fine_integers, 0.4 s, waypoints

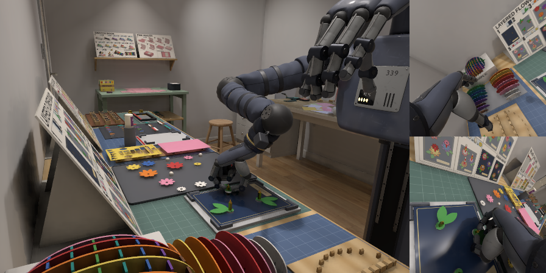R 521 -105 18, -1 0 -100, 67 -75 0, 4, tips 18 33 106, 19 59 108, 6 44 68, -10 41 61, -22 40 55. L 563 206 315, 0 0 -100, -100 0 0, 96, tips 15 12 123, 21 -106 124, 4 -106 125, -13 -107 122, -28 -104 102. Base. Camera 896 445 345, -46 -85 -26, -88 48 2
52111,-10503,1846,-29335,-11192,85,377,1796,3268,10623,1873,5875,10750,649,4416,6776,-968,4093,6057,-2173,4016,5467,56345,20603,31511,22207,-22213,-7,9600,1504,1198,12309,2111,-10566,12424,399,-10619,12530,-1255,-10691,12154,-2815,-10436,10223,0,0,0

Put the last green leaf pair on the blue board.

52079,-10476,1003,-29325,-11211,83,129,1752,3429,10513,1922,5564,10600,650,4417,6788,-974,4089,6062,-2151,4018,5476,56320,20599,31492,22213,-22213,-4,9600,1504,1198,12309,2111,-10565,12424,399,-10619,12530,-1256,-10691,12154,-2816,-10436,10223,2,0,-3
